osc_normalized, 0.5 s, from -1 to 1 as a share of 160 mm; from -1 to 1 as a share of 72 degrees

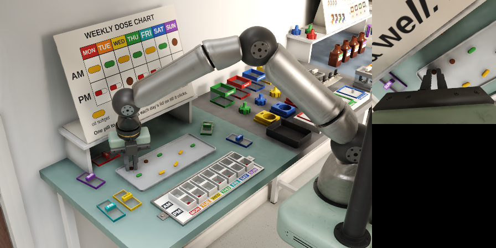R 498 411 868, 11 -6 -99, -49 -87 0, 12. Base. Camera -356 1006 1616, 62 -60 -51, -70 -72 -1

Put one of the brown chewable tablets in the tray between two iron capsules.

[-0.264, -0.096, 0.256, 0.000, 0.000, -0.151, 0.81, 0.000, 0.000, 0.000]
